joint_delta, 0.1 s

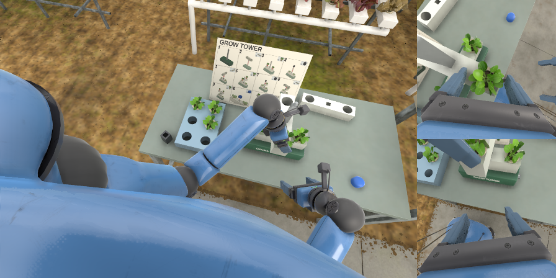R joints 13 -28 140 21 -86 142, 350 -196 204, 47 26 -85, 48 -88 0, 80. L joints -32 16 102 18 -92 147, 490 -118 232, 18 -47 -86, -93 -36 0, 85. Torso joints 706. Base. Camera 88 22 891, 41 16 -90, 36 -93 0

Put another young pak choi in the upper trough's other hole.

L507503536504462506500 B500500500
